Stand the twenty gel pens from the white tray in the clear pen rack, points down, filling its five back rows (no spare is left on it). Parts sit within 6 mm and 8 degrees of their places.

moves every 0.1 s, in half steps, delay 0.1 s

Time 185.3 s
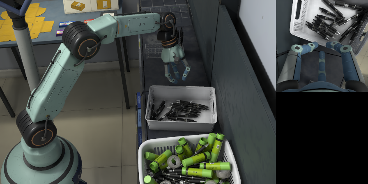C544 R524721491514597479412521543025t500480646i517511646m482510646e442646459

R505492452532534516500
R503496472519520510500
R501500488509510505500
hold
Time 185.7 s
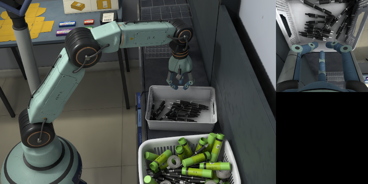C544 R524719482500600499423501564025t500480646i517511646m482510646e444645452

hold
R498500500
R500502500m501500500
R500516496500506500500t500503499i496497498m505497498
R501534492500512500500t500499500i500499500m501500500
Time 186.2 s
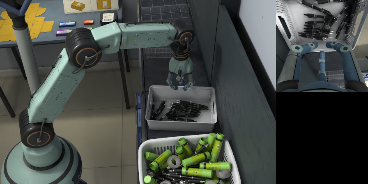C544 R524721482500600500425500566023t500480646i517510646m483510646e444645452

R501560488500518500500t500503499i496497498m504498498
R502582486500524500500t500505498i493496497m506496497
R501586488500522500500t500507497i492495496m508495496
R501572492500516500500t500497501i503502502m497502502
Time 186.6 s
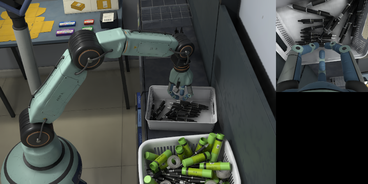C544 R525736479500600500435500576010t500485644i511506643m489506643e447648452

R499554494t500496502
R498536498
R500520500t500499501
R500510500
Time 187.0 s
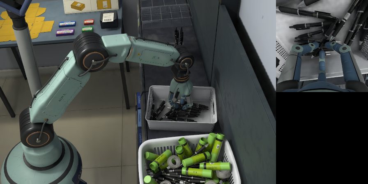C544 R524745478500600500438500579021t500481646i516509646m484509646e449650452

R500506500
hold
Rm498501501
hold
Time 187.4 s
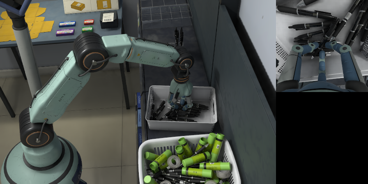C544 R524745478500600500438500579021t500481646i516509646m485509646e449650452

Rt500502501i499500501m500499501
Rt500504500i497498500m503498500
Rt500505500i496498500
Rt500505500i496498500m504498500
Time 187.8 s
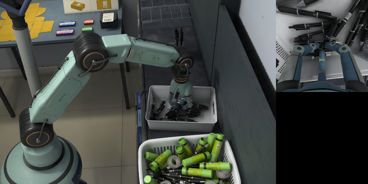C544 R525745478500600500438500579016t500484646i514508646m486508646e449650452

Rt500499500i496497500m504498500
Rt500499500m504497500
Ri496496500m504496500
Ri496497500m504496500
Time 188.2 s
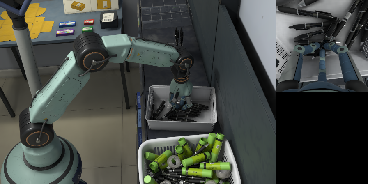C544 R524745478500600500438500579012t500483647i511507647m489507647e449650452

Ri496497500m505496499
Ri495497500m506496499
Ri495496499
Rt500502499i497498498m503497498
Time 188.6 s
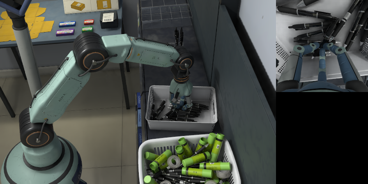C544 R524745478500600500438500579008t500483647i508505648m493506648e449650452

Rt500506498i493495495m506495495
Rt500509496i490493493m510493493
hold
R500500500
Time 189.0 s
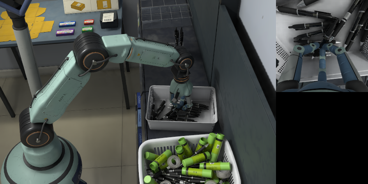C544 R525745478500600500438500579005t500483646i507505647m495505646e449650452

R500494500i491494494
R500474500
R500448500
R500428500
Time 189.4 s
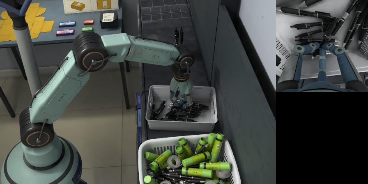C544 R525740478500600500438500579005t500483646i507505646m495505646e447648452

R500418500
R500430500
R500452500
R500476500
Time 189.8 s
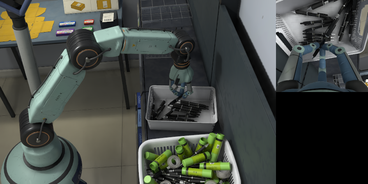C544 R524725478500600500438500578005t500483646i507505646m495505646e444645451

hold
hold
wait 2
R505486507500502496500
R510470517503502492500
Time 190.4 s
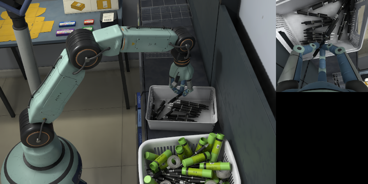C544 R525724478500600500438500579005t500483646i507505646m495505646e444645451

R515446532506502487500
R521430549508504483500
R522428569510504481500
R521442585510506483500
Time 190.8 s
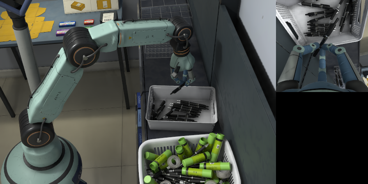C544 R529711487511599504440503580005t500483646i507505646m495505646e441644453

R511480596507506491500
R501526599504506500500
R492570592501504508500
R485600579496502514500
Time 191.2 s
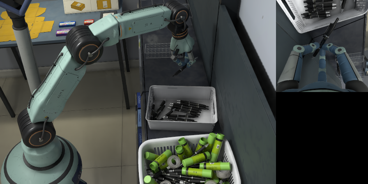C544 R530710507515599507444502583005t500483646i507505646m495505646e446651463

R479612562494502515500
R478616550492502515500
R480608536493500511500
R483594524495500509500
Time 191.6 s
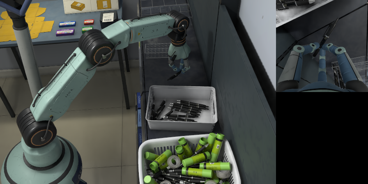C544 R526735520504600502445501584005t500483646i507505646m495505646e452663473

R490568513
R495544506500500502500
R498524500
R500512500
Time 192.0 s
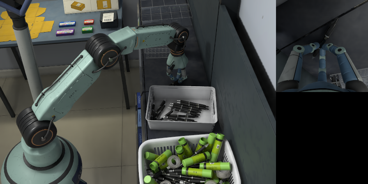C544 R524748523500600500445500583005t500483646i507505646m495505646e454667475

hold
hold
Rt500507497i493495495m506495495
Rt500502498i501500498m498499498
Rt500497500i509505500m490504500
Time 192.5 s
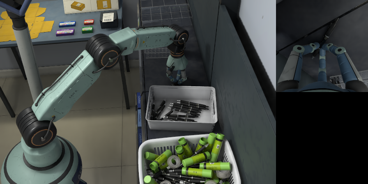C544 R524749523500600500445500584005t500483646i507505646m494505646e454667475

Rt500495500i512506501m487506501
Rt500494501i513506502m486506502
Rt500494501
Rt500496501i507503501m493503501
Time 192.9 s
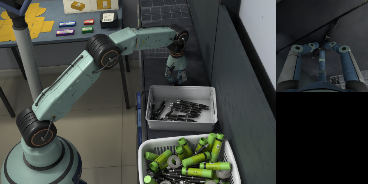C544 R524749523500600500445500583023t500479646i516510646m483510646e454667475

Rm495503501
R498502498i505502501
R492500495500498500500t500499500i502501500m498501500
R485500490t500504498i495497498m505497498
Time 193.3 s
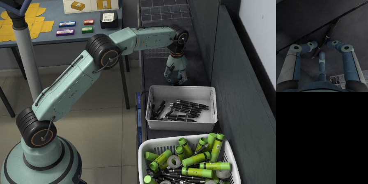C544 R524749522500600500445500583031t500477647i521512646m479512646e454666474

R478500483500496502500t500508497i490494496m511494496
R480500484t500508497i490494496m511494496
R487502489
R492504495t500495502i506504503m494504503
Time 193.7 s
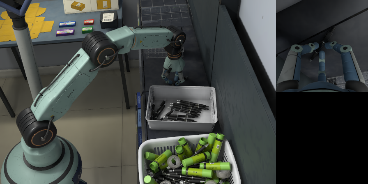C544 R520749520500600500443500582013t500484644i512507643m488507643e451661472

Rt500493503i509505505
Rt500493503i510506505m492505504
Ri504502502
Rt500497502i503502502
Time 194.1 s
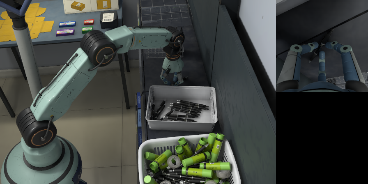C544 R519749519500600500443500582026t500478646i518510646m482511646e451661472

Rt500504501i497498501m503498501
hold
Rt500506500i496497500m504497500
Rt500507499i495497499m505497499
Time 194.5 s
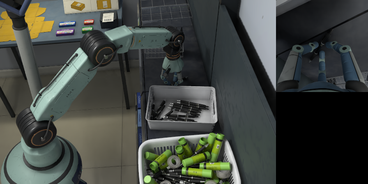C544 R519748519500600500443500582020t500482647i516509647m484509647e451661472

Rt500507499i495497499m505497499
Rt500502500i495497500m505497500
Rm504497500
Ri495496500m505497500
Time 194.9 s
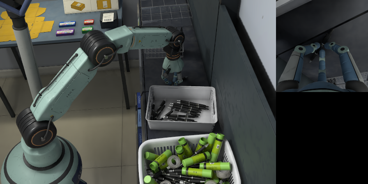C544 R519748519500600500443500582013t500484647i512507647m488507647e451661472

R500506500t500500499i495496499m505496499
Ri494496499m506496499
Ri494496499m506496499
Ri495496499
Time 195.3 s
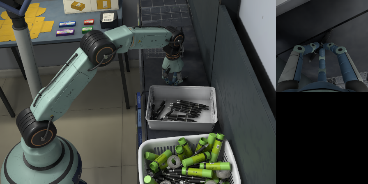C544 R519748519500600500443500582008t500482647i508505647m493505647e451661472

Rt500505499i497498498m503497498
Rt500508497i493496495m507495495
Rt500511495i490494493m510494493
hold
